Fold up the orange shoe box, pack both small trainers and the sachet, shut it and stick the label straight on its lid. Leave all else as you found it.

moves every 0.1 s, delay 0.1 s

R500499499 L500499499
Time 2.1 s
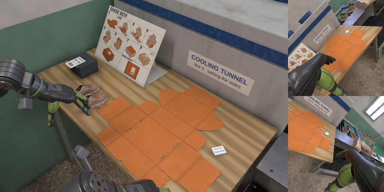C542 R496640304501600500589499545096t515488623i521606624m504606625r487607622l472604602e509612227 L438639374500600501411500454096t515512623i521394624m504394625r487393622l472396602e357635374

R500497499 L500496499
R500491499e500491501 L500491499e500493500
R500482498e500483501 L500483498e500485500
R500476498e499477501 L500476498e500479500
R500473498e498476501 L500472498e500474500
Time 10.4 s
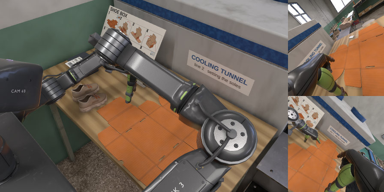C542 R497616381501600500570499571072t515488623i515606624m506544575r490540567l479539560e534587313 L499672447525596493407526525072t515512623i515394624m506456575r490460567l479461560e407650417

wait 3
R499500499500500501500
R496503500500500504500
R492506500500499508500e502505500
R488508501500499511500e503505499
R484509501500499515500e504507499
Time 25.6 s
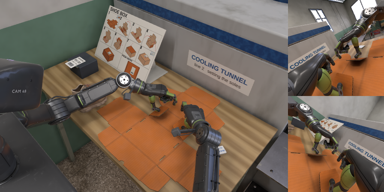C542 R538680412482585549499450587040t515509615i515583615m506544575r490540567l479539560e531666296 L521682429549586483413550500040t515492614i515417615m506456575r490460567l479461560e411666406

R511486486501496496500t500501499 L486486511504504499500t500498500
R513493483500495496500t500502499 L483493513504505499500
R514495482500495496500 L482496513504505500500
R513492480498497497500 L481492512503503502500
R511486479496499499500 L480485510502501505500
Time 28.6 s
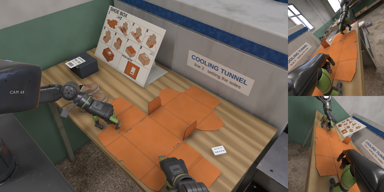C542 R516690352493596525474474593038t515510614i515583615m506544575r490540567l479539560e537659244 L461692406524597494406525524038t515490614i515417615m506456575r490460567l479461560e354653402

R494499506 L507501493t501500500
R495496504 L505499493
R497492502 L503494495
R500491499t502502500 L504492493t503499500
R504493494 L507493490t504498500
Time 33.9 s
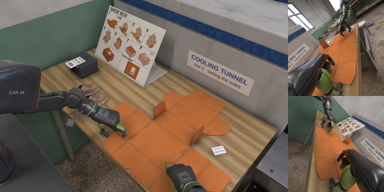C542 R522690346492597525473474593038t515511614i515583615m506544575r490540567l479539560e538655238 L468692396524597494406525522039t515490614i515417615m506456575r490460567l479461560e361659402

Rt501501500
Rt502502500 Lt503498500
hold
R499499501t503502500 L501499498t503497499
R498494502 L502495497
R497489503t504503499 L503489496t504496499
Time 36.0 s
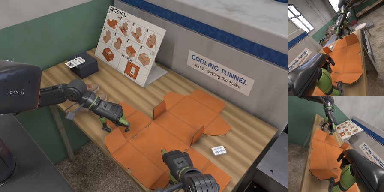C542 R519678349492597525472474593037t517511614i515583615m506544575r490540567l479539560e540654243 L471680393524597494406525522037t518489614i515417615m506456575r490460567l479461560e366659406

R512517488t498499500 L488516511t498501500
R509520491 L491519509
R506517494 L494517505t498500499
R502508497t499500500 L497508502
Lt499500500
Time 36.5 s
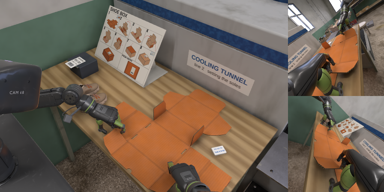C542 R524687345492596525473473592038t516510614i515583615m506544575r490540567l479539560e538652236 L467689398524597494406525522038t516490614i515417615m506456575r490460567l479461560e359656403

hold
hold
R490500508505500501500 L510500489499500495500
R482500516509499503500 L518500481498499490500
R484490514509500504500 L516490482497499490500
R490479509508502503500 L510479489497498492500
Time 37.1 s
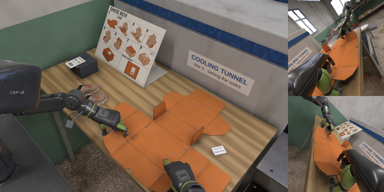C542 R519687349489594533473466590038t515510614i515583615m506544575r490540567l479539560e537655237 L472689393533594492408534521038t515490614i515417615m506456575r490460567l479461560e360660401

R491475508508504504500 L509475491496497492500e502507496
R489477511508505506500 L511477489494495492500e505512493
R485481515507506507500 L515481486493494493500
R483487517505507507500 L518487485494493494500
R482494519503507507500 L520494483494493497500
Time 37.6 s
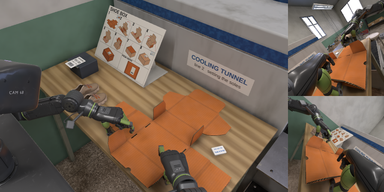C542 R512676356484587546485452586039t514510614i515583615m506544575r490540567l479539560e535659239 L479677387546588487413548510039t514490614i515417615m506456575r490460567l479461560e363666398

R481501520501507506500 L521501482494494499500
R483510517500505504500t501501499 L518510485495495500500
R488519512500504503500 L513519489497496500500
R494526505 L506525494t501499499
R498526500 L500526499t501500500
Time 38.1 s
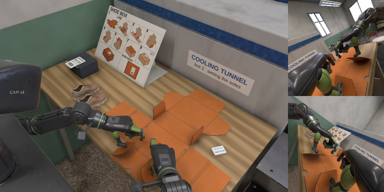C542 R505680364481585549497450586038t515511613i515583615m506544575r490540567l479539560e528672248 L488681380549586484413549498038t515489614i515417615m506456575r490460567l479461560e373678390

R500517499 L498517501
Rt500499501 L499506500
hold
Rt500498501 Lt500502500
hold
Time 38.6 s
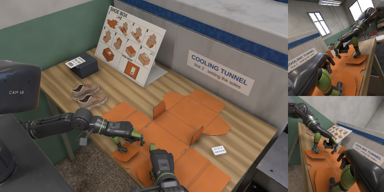C542 R504687364481585549497450586037t516512614i515583615m506544575r490540567l479539560e525674247 L488688380549586484413550497037t516488614i515417615m506456575r490460567l479461560e371679388

R500498499 L500498500
R499490500t499497500 L500490499
R499481501 L500481499
R502476499500499500500 L498477501t499502501
R505478495500498499500 L495478504501501500500t499501501
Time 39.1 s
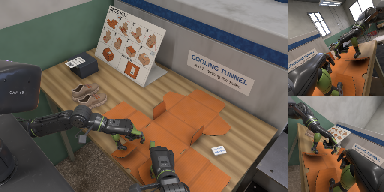C542 R504683364481585549497450586039t515509614i515583615m506544575r490540567l479539560e526674248 L488685379549586484413549497039t516490614i515417615m506456575r490460567l479461560e372679389

R509482490501497497500 L490482508502503500500
R512487487501496496500t500501500 L486487511504504500500t500499500
R513493484500495496500 L483493513504505499500
R516495482500495496500t500501500 L482495515504505500500e479477512
R525485480496497497500 L478486523503503505500e482471517
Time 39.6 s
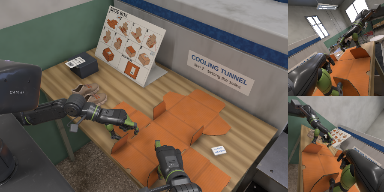C542 R510675358482586548488450586039t515510614i515583615m506544575r490540567l479539560e533664243 L481677385549586486413550506039t515490614i515417615m506456575r490460567l479461560e367670396

R534477479491499497500 L477477531502502509500
R541489484490494496500 L482488540504506510500
R545507490491488495500 L488506546505512509500
R548515494492485494500 L491515548506515509500
R547517494492484494500 L492516547506515508500
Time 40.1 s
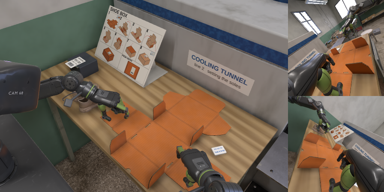C542 R531672349485593533474464590039t515510614i515583615m506544575r490540567l479539560e541649238 L471674405533594487409535521039t515490614i515417615m506456575r490460567l479461560e362655406

R546517493492484494500 L491516547506515508500
R546517493492484493500 L491516546506516508500
R546516493492484493500 L491516546507516508500
R543515493492486494500 L491515543507514508500
R527509495495491496500 L494509527505509505500
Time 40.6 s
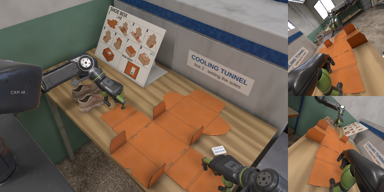C542 R557682345489598515445481582039t515510614i515583615m506544575r490540567l479539560e545650252 L466683431515598491415518549039t515490614i515417615m506456575r490460567l479461560e375655412

L497502509502503502500
hold
hold
hold
hold
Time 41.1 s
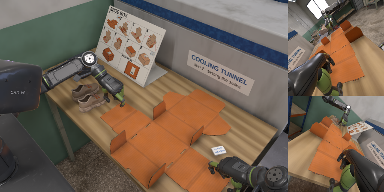C542 R561683344491599512441485579039t515510614i515583615m506544575r490540567l479539560e546650258 L464685435512599493417514554039t515490614i515417615m506456575r490460567l479461560e380653414

R501500500 L501500500
R500500500
L500500499
R499499499
hold
hold
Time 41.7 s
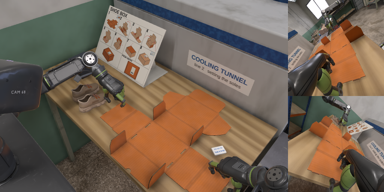C542 R562684345491599512441485579039t515510614i515583615m506544575r490540567l479539560e546650258 L465685435512599493417514554039t515490614i515417615m506456575r490460567l479461560e381654414

R497511500 L499512499
R495522500 L499523498500501500500
R494521501 L501522498
R496512501 L502513498
R495505503 L503505495
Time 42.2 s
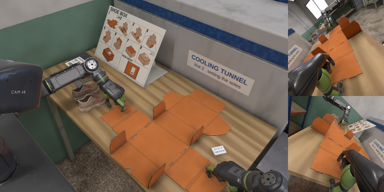C542 R560691345491599512441485579039t515510614i515583615m506544575r490540567l479539560e545653258 L465693435511599492417514555039t515490614i515417615m506456575r490460567l479461560e381656413

R493503505 L505503493
R492502506499500500500 L507502492t501500500
R493501506 L507501493
R495496504 L504497495
R495491503 L503491496
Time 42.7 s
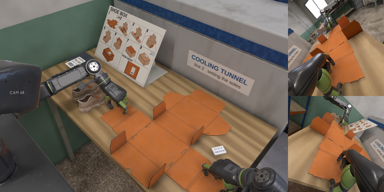C542 R558691347492599511441487580040t515508614i515583615m506544575r490540567l479539560e545653259 L467693433511599493417513555040t514491614i515417615m506456575r490460567l479461560e383657412

R496484502t501503500 L503484496
R495479503 L503479495t501496499
R493478505t501505499 L504478493
R491480506t501506498 L506479491t502495498
R490481508t501507498 L508481490t502494498
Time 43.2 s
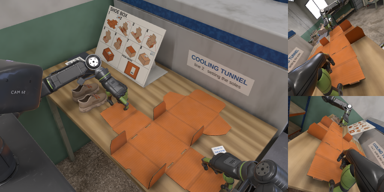C542 R556683349492599511441487580042t515507615i515583615m506544575r490540567l479539560e546651260 L469685431511599493417513555041t514493615i515417615m506456575r490460567l479461560e383655414

R488482510501500501500 L510482489
R486484511t501508498 L511484487t502493498
R485486512 L512486486
R484489514t501508498 L513489485
R484492515 L514492485t502495499
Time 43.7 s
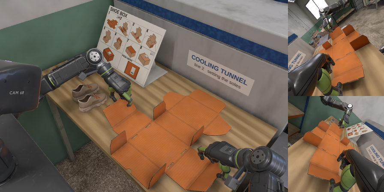C542 R552673353492599511441487580039t515510614i515583615m506544575r490540567l479539560e547649263 L474676427511599494417513554038t515489613i515417615m506456575r490460567l479461560e386653415

R483495515 L515495484
R484497514 L515497484
R484499514 L515498484499500500500t502499501
R485500514t500502501 L514499485t503499502
R490501509t500500501 L509501490t503500502
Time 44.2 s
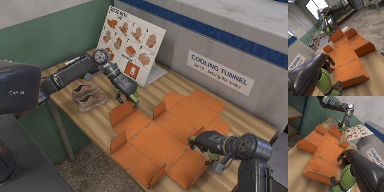C542 R545670360492599511441486580034t516514612i515583615m506544575r490540567l479539560e548649269 L480672421511599493417513554035t515487612i515417615m506456575r490460567l479461560e392653416

R497501501t500498502 L502502496t502501502
R507502492t499497502 L491503505t501503502
R515503484t499497502 L483504513t501504502
R518506481t498496502 L480506518t502504502
R518508481t498497502e501496484 L480507517t502503502
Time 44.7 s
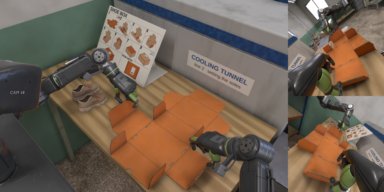C542 R547670358492599511441486580037t516512614i515583615m506544575r490540567l479539560e548649268 L479672422511599493417513554037t515489614i515417615m506456575r490460567l479461560e391653416

R519506481e501496485 L480505517
R518501482 L481501517
R510498488t501500499 L487498511t499499499
R503498494t501500499 Lt498499499
hold
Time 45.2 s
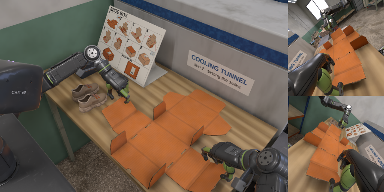C542 R555672350491599512441485579039t515510615i515583615m506544575r490540567l479539560e548647261 L470674430511599492417514554039t516490615i515417615m506456575r490460567l479461560e385652416

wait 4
R499498499 L499498499
hold
L499499499
hold
hold
Lt500501500i500499501
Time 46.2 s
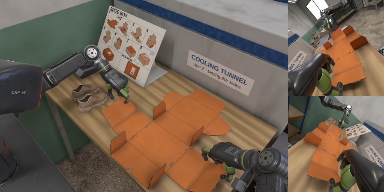C542 R555672350491599511441485579039t515510614i515583615m506544575r490540567l479539560e548647261 L470674430511599492417513554038t515489614i515416615m506456575r490460567l479461560e385652416

Lt501505504i499494506
Lt503512508i499486509
Lt499518508i500485508
Lt498516504i501489503
Lt500509501i501493499
Lt500504500i501497499
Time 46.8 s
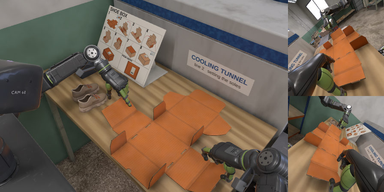C542 R555672350491599511441485579039t515510614i515583615m506544575r490540567l479539560e548647261 L470674430511599492417513554068t515510623i515398625m506456575r490460567l479461560e385652416

hold
hold
hold
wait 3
R500487499t500496506i500508510 L500486499t500485502i500511501
R498477500t499490510i500508511 L499476495t500483502i500512501
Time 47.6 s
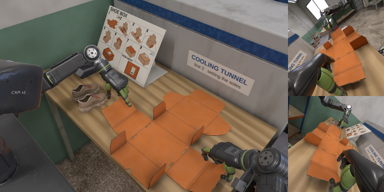C542 R555672350491599511441486580039t515510615i515584615m506544575r490540567l479539560e548647261 L470674430511599492417513554070t515511623i515397625m506456575r490460567l479461560e385652416

R481483510498500498500t497492508 L493479479504502499500i500512500e488492501
R463498521496501497500t500495504i500503502 L487490461507503499500t500491499i500510499
R454505528496501496500t502498501 L484495452508504499500t500491500i500511500
R455508529496501497500i500502500 L484496452508504498500t500489499i500513500
R459510531497501498500t500499500 L485496452507504498500t500489500i500512500
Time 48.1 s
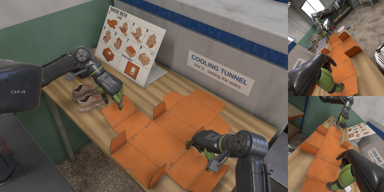C542 R540668359495600506441492581054t515500625i515594626m506544575r490540567l479539560e548647267 L466666414513599502420509559037t515490625i516418625m506456575r490460567l479461560e377649415

R461512533498501498500 L488497453507504499500t500490500i500512500
R461513533498501498500 L498502454t500491500i500505500
R461514532498501498500 L509509455501502500500t500493500i500505500
R465518530498501499500 L516513456500501500500t501493498i501510498m500500499r500500499l500500499
R470522527499501499500 L517513460t500498500i499502500m500500499l500500499
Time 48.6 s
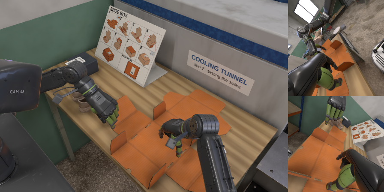C542 R519676377499600501443499582055t515499625i515594626m506544575r490540567l479539560e544651286 L465668390514598510423505564016t515475624i516432625m506456574r490460567l479461560e373650413

R481529519499500499500 L510507474t501491498i501509498m500500499r500500499
R491532510499500499500 L503501490t499501501i499497501m500500501l500500501
R497526503500500499500 Lm500500501
R500516500
R500507499
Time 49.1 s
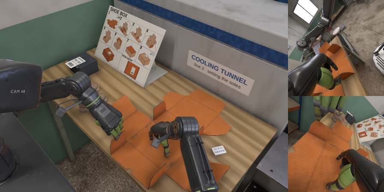C542 R512690384500600499443501582055t515499625i515594626m506544575r490540567l479539560e538657294 L469671381515598510423505564012t515473624i515434625m506456574r490460566l479461560e380656413

Lr500500501
Ri500499500 Li500499500
Rt500505501i500495501m500500499r500500498l500500499
Rt500510501i500490501m500500497r500500497l500500497
Rr500500497
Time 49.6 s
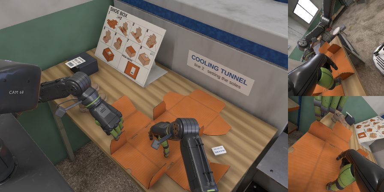C542 R512690385500600500443499582055t515499625i515593626m506544574r490540566l479539559e538658294 L469671381515598510423505564014t515474625i515433626m506456574r490460566l479461560e380656413

R501507498t501513501i501487501m500500497r500500497l501500497 L500504499
R501508497499500500500m500500497r500500497 L499512500
R502509497t501510501i501490501m500500497r500500497l501501498 L499518500
Rt500508500i500493500m500500497r500500497l500500498 L500520500
Rt500506500i500495500m500500497r500500497l500500498 L500516500
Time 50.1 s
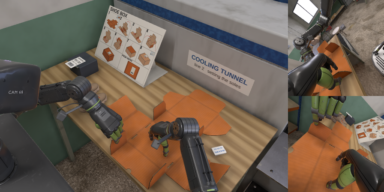C542 R512689385499600501443499582050t515502625i515590626m506544569r490540561l479540555e538658294 L468677381515598510423505564014t515474625i515433626m506456574r490460566l479461560e378657411

Rt500505500i500496500m500500497l500500498
Rt500504500i500498500m500500497r500501498l500501499
Rt500502500i500499500m500500499r500502500
Rt500501500i500501500m500500501l500500501
Rm500500503r500501502l500500502
Rt500499500i500501500m500500504r500500503l500500503 L501500500
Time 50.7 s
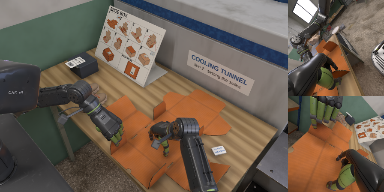C542 R512690385500600500443499582050t515502625i515591626m506544566r490541559l479540553e538658294 L468680381515598510423505564014t515474625i515433626m506456574r490460566l479461560e376658410

Ri500502500m500500504r500499503
Rr500499503l501499502 L502500500
Rm500500502l501499502
Rm500500502
Rr500500501
Rt500498500l500500501 Lt500494500i500505500
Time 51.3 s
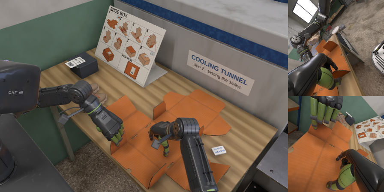C542 R512690385499600500443499582050t515502625i515591626m506544572r490540563l479539557e538658294 L469680382515598510423505564014t515474625i515433626m506456574r490460566l479461560e377658410

Rm500500501
Ri500503500 Lt500494500i500506500
Rr500500501 Lt500495500i500506500
Lt500495500i500506500
Lt500495500i501506500
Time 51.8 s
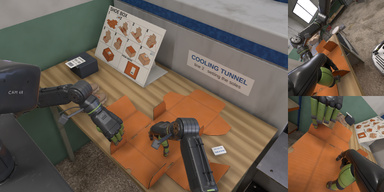C542 R512690385499600501443499582050t515502625i515591626m506544573r491540564l479539558e538658294 L469680382515598510423505564002t515466625i516441626m506456574r490460566l479461560e377658410

Lt500495500i501506500
Lt500495500i501506500
L501498500t500495499
L506493504498500500500t501492497i502509497m500500499r500500499l500500499
L512488509495500501500t502484493i503515493m500500497r500500497l501500497
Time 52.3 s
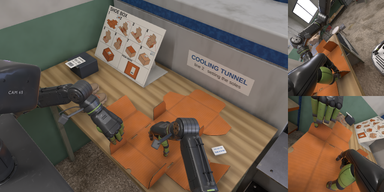C542 R512690385499600501443499582050t515502625i515591626m506544573r491540565l479539558e538658294 L469680382515598510423505564000t515462625i517447626m506456574r490460566l479461560e377658410

L515486513494500501500t502477490i503520490
L515487515494500501500i502517491m500500497r500500497l501499497
L515490516494501501500m500500497r500500497l501500497
L516492518494500500500i502519491m500500497r500500497l500500498
L517494518495500500500t502479491m500500497r500500497l500500498
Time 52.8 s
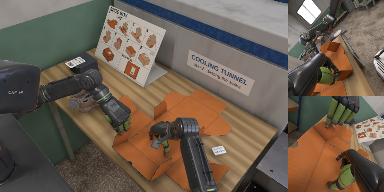C542 R512690385500600500443500582052t515502625i515593626m506544573r491540565l479539558e538658294 L476674388513599498424511563000t515460624i517448625m506456570r490460562l479461555e385658412

L517497518495500501500
L517500518494500501500m500500497r500499497l500499498
L517504519494500500500
L516507518495500500500m500500497r500499498l500499498
L516510517495499501500
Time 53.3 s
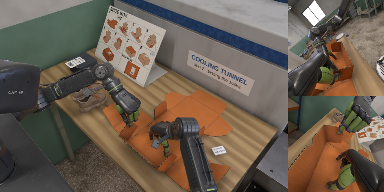C542 R512690385500600500443500582052t515502625i515593626m506544573r491540565l479539558e538657294 L484674397512598486423518562000t516459624i518447626m506456565r490459558l479460553e393658413

L515513515496499501500
L512515513497500501500t502481492i503521490m500499498r499499499l500499499
L507511508
hold
R500509496500500500500 Lr500498499
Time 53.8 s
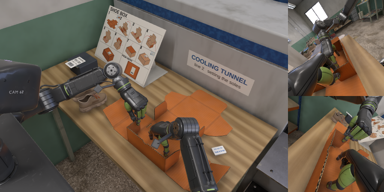C542 R512690385500600500443500582052t515502625i515593626m506544573r491540565l479539558e538657294 L490679404510597480423521560000t516459624i516447626m506455562r490458556l478458551e400659413

hold
hold
L500501499t502486494i503516493
L500499499t501495498i501506498
L500497500t500501500i500499500r500501500
L500496500t500503500i500497500
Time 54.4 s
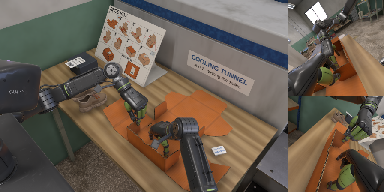C542 R512690385500600501443500582052t515502625i515593626m506544573r491540565l479539558e538658294 L490678404510598480423520560000t516460624i516447626m506455562r490457556l478458551e400659413

L500496500t499504500i499495500
L500493499t499514500i498485499m500501505r500500503l500502504
L500479498500501500500t499511500i498487499m500501504r500501504l500501503
R501509496 L502466499i500492500m500501507r500502507l501502505
L510471508504500499500t500502500m500500504l501500503
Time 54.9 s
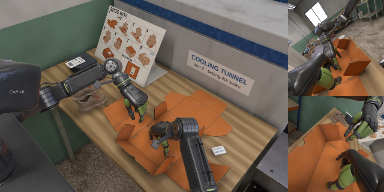C542 R512690385500600501443500582052t515501625i515593626m506544573r491540565l479539558e538658294 L490672404510598480423520561013t515473624i515433625m506456566r490458559l478460554e401657414

L520485518507499499500r500500503l500500503
L527497525509498499500i500501500m500500502r500500502l500500502
L530502528510496498500m500500502r500500502
L530503529511496498500m500500502l501500501
L530503529511496498500m500500502r500500501l501500501
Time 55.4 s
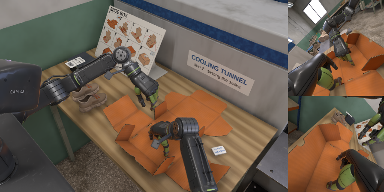C542 R512690385500600501443500582052t515502625i515593626m506544573r491540565l479539558e538658294 L501667414512599492422514561014t515474624i516432625m506457571r490459565l478460558e412650416

L531503529511496497500m500500502r500500501
L530504528511496497500m500500502l500501501
L523510523509497498500
L516517516507498499500
L508526507
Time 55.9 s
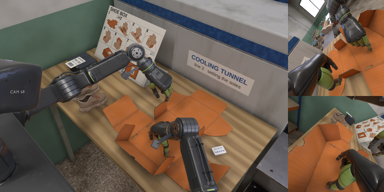C542 R512690385500600500443500582052t515502625i515593626m506544573r491540565l479539558e538658294 L516671431515598512418506557014t515474624i515432625m507457574r490460566l479461559e425644414

L503528502
L500519500
hold
hold
hold
hold
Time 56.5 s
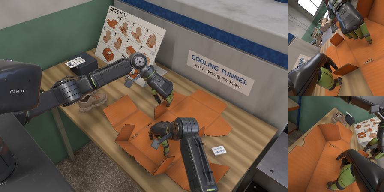C542 R512690385500600500443500582052t515502625i515593626m506544573r491540565l479539558e538658294 L518680433516598514418505557014t515474624i515432625m507457574r490460566l479461559e426648412

hold
hold
L499499498
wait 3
Lt500496500i500505500
hold
Li500505500
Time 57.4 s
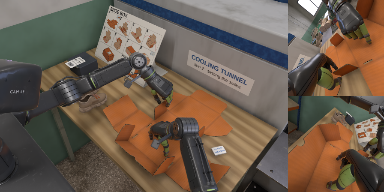C542 R512690385500600500443500582052t515502625i515593626m506544573r491540565l479539558e538658294 L517680432516598514418505557011t515472624i516435626m507457574r490460566l479461559e426648412

Lt500497500i500505500
Li500505500
Lt500497500i501505500
Lt500497500i501506500
Lt500497500i501506500
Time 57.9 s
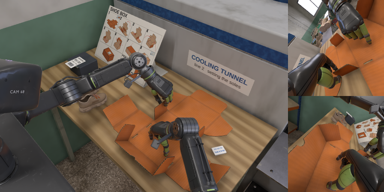C542 R512690385500600500443500582052t515502625i515593626m506544573r491540565l479539558e538658294 L517680432516598514418505557003t515468624i516442626m507457574r490460566l479461559e426648412

Lt500497501i501506500
Lt499497500i500504499
Lt500496500
Lt500498500i500501500
Lt501492497i502508497m500500499r500500499l500500499
